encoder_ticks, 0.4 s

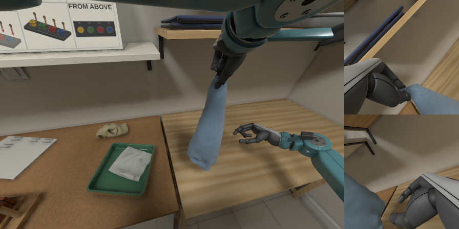R joints -7 48 27 99 120 -62 7, 438 -365 176, 7 95 -31, 100 -7 2, 15, tips 15 26 124, 16 67 125, 6 43 74. L joints 147 -15 -92 77 85 -78 84, 440 -197 432, 25 -6 -97, -94 23 -26, 0, tips 15 -39 125, 17 -51 126, 6 -45 62. Torso joints 245. Base. Head -12 38. Camera 178 -18 551, 77 -16 -62, -21 -98 0
1967,2599,2358,3179,3418,1343,2124,15,15,26,124,16,67,125,6,43,74,3720,1873,1005,2927,3016,1162,3005,0,15,-39,125,17,-51,126,6,-45,62,245,0,0,2048,1912,2481

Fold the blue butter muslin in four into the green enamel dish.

1967,2599,2358,3179,3418,1343,2124,15,15,25,124,15,68,125,6,43,74,3712,1889,1010,2946,3009,1180,2988,0,19,-70,110,23,-21,109,6,-45,63,245,0,0,2048,1910,2481
